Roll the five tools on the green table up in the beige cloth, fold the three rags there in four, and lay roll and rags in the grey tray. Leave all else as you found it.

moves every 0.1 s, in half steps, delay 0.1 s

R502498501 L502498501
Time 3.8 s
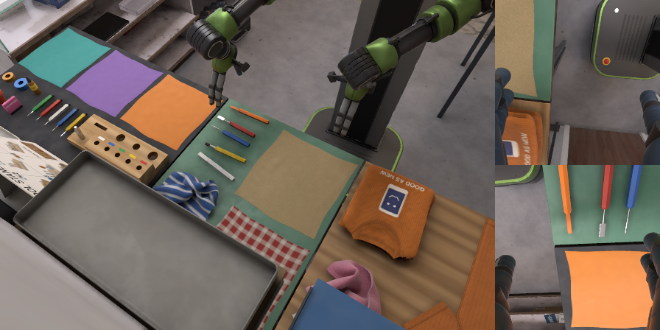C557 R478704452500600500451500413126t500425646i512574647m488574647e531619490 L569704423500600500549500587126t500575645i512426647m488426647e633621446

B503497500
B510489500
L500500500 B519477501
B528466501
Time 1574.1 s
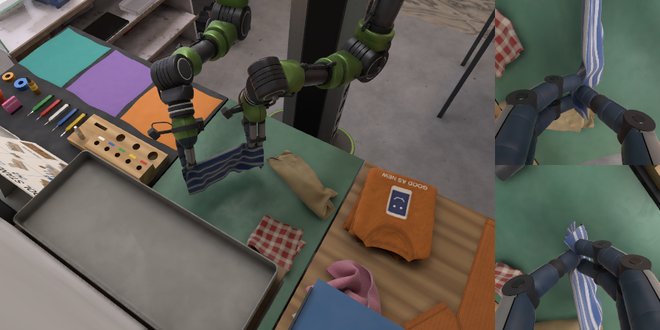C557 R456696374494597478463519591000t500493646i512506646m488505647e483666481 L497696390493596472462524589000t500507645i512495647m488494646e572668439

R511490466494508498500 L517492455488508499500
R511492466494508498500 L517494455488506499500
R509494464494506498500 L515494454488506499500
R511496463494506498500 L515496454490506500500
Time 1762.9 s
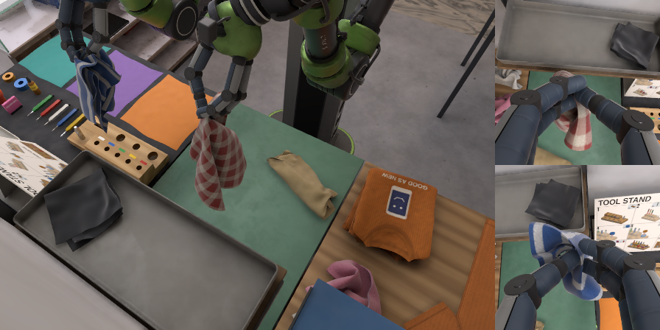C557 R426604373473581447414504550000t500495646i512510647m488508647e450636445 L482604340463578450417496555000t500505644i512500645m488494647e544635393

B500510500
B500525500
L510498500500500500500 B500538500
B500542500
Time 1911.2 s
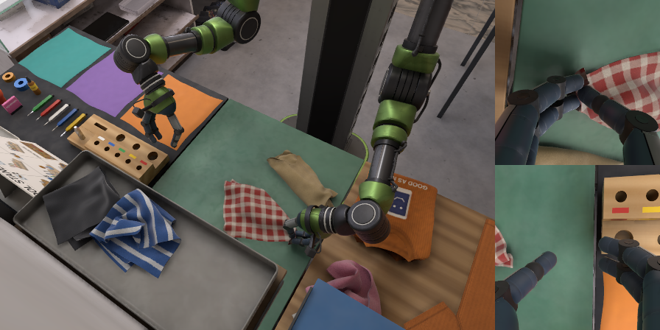C557 R437699397495593464411512545042t500470646i512530647m488529647e489666480 L525725336467594508412467533000t500509645i512498646m488496646e590660405

R519498484498500499500 L500500503502500501500
R537498468498498499500
R554498455497498498500
R559498452
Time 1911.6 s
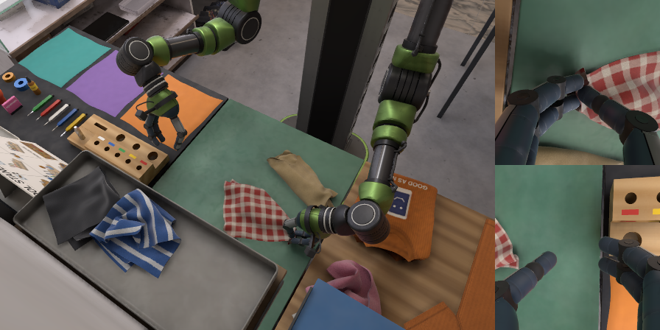C557 R442698392496593464411513544042t500470646i512530647m488529647e490666479 L525725336467594509412466533000t500509645i512498646m488496646e590660404

R563498453498498496500
R566500452498498496500
R567500451496498495500 L502498501
R571502449
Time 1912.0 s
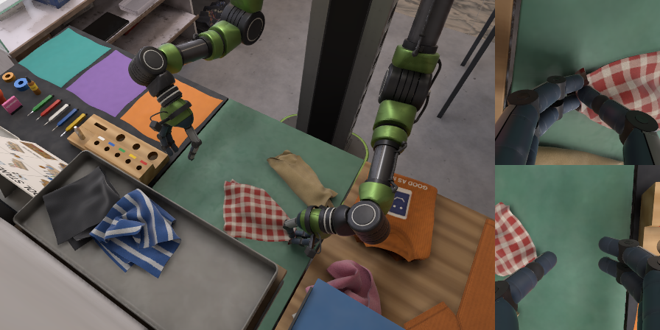C557 R453699384498593463411515543042t500470646i512530647m488529647e492666478 L525725336467594509412466533000t500509645i512498646m488496646e590660404

R575504447496498495500
R576506450496498495500
R554506465
hold
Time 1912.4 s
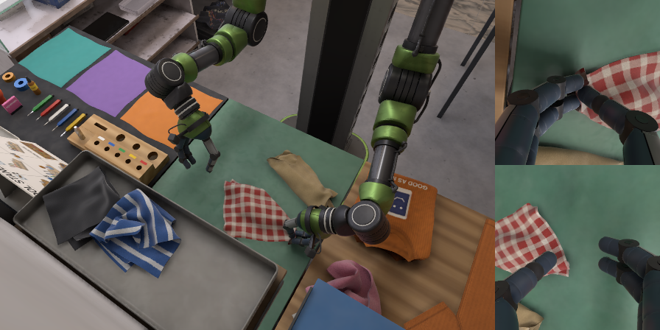C557 R465700375500592461411518542042t500470646i512530647m488529647e495666476 L526725336467594509412466533000t500509645i512498646m488496646e590660404

hold
R500498503
hold
hold
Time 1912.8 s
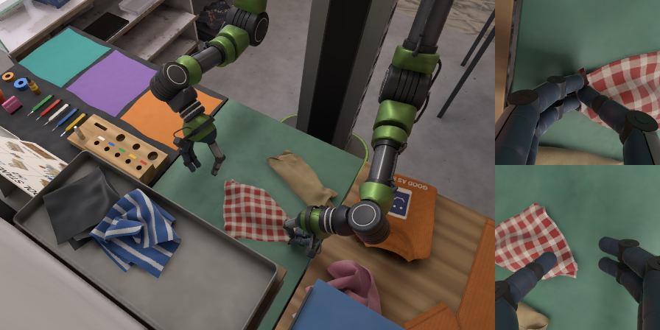C557 R466700374501592461411519542042t500470646i512530647m488529647e495667476 L525725336467594509412466533000t500509645i512498646m488496646e590660404

hold
R512504487503496502500t500503499i500498499m500498499
R522508471506492505500t500508498i500494499m500494499
R529514459510488507500t500503499i500497499m500498499
R529516459511488506500t500507498i500494499m500494499
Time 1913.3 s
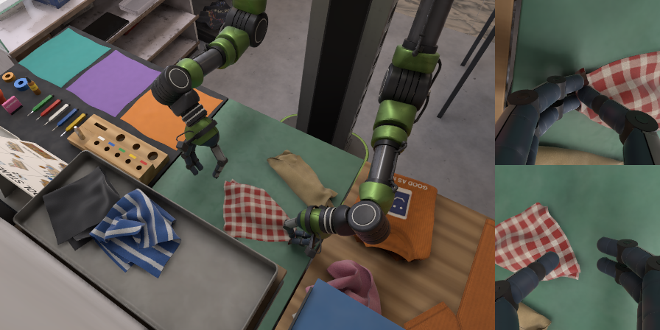C557 R469701370500593464409515539034t500475644i512526646m488525646e494665472 L525725336467594509412466533000t500509645i512498646m488496646e590660404

R529518462511488506500t500497501i500501500m500502500
R528516463510488507500m500502501
R528518463510488507500i500503501
R526520462510488507500
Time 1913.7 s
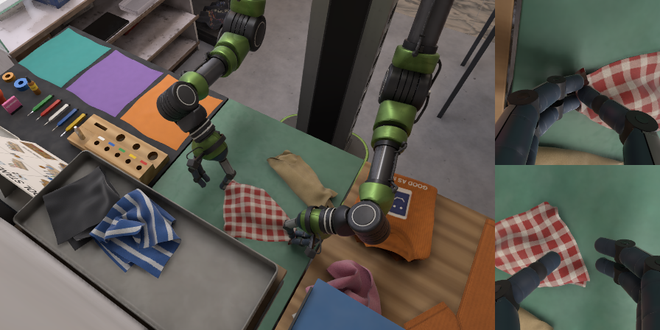C557 R473705363499595470406509533037t500473645i512526646m488527646e493663465 L525725336467594509412466533000t500509645i512498646m488496646e590660404

R525520464510488507500
R524522465510488507500
R524522468511488506500
R523524467511488506500
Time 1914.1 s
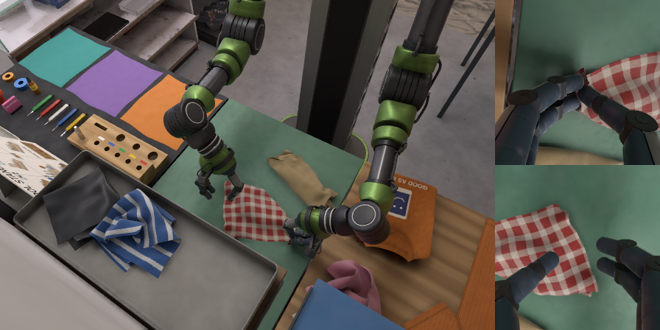C557 R477709357497597476404504527038t500472645i512527647m488527647e493660456 L526725336467594509412466533000t500509645i512498646m488496646e590660404

R521524469509488504500
R521526469509488502500
R521528469509488502500
R523530467510486500500
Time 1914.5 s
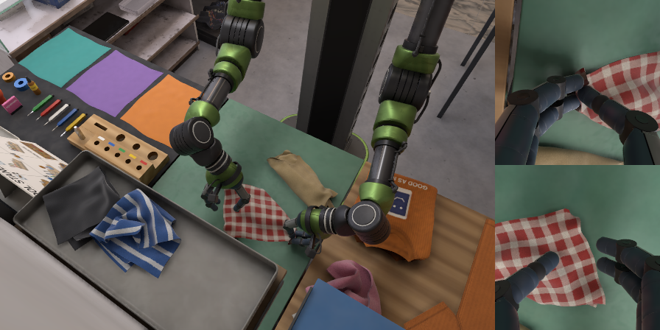C557 R481714351497598482402500520038t500472645i512527647m488527647e492655448 L526725336467594509412466533000t500509645i512498646m488496646e590660404

R520532470509486502500
R519534472508486499500
R515534476508486499500
R512530481508488499500
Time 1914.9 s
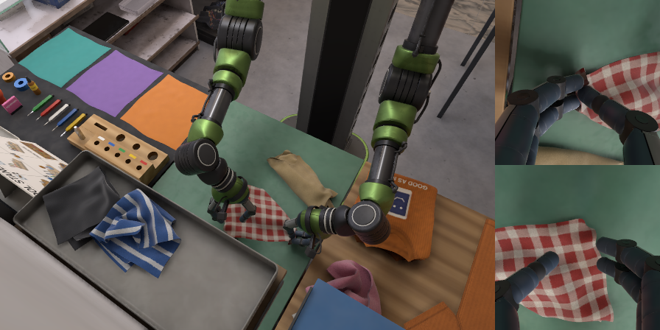C557 R485720346498599487401500511038t500472645i512527647m488527647e491647437 L526725336467594509412466533000t500509645i512498646m488496646e590660404

R508528489
R508526493502496501500
R505526496
R503526500
